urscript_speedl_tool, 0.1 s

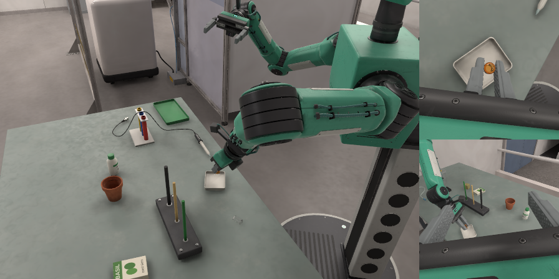R 42 343 1167, -46 17 -87, -89 -18 43, 110. L 27 704 872, -37 85 38, 73 0 69, 15. Camera 1569, 0 56 83, 100 0 0

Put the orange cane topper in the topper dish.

speedl(in_tool([0.000, 0.000, 0.000, 0.00, 0.00, 0.00]), a=5) # right
rq_move(0) # right
speedl(in_tool([-0.027, -0.015, 0.074, 0.00, 0.00, 0.00]), a=5) # left
rq_move(254) # left
